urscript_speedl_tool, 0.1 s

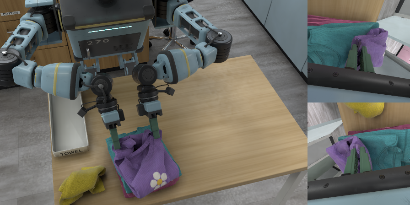R -116 926 631, 20 79 -58, -25 62 75, 7. L 15 925 674, 19 78 -59, 24 -62 -75, 8. Base. Camera 1828, 1 75 66, 100 -1 0

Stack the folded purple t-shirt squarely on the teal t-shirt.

speedl(in_tool([0.001, 0.087, 0.026, -0.15, -0.08, -0.06]), a=5) # right
rq_move(239) # right
speedl(in_tool([0.007, -0.099, 0.017, 0.17, 0.06, -0.13]), a=5) # left
rq_move(244) # left
set_base([0.000, 0.000, 0.00])
